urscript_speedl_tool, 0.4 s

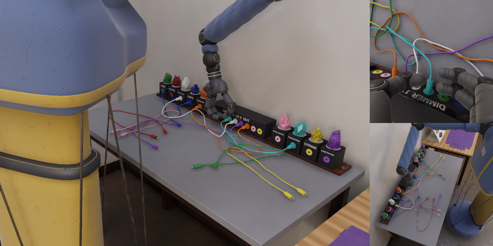R 184 665 1557, 22 93 -29, -68 36 64, 19, tips 0 -21 159, 15 20 160, -15 21 160. Base. Camera 723, 1 41 91, 100 -2 0

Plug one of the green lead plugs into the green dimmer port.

speedl(in_tool([0.168, -0.041, -0.050, -0.07, -0.36, -0.93]), a=5)
rq_move(225)
set_thumb([0.000, 0.000, 0.000])
set_index([0.000, 0.000, 0.000])
set_middle([0.000, -0.003, 0.000])
set_base([0.000, 0.000, 0.000])
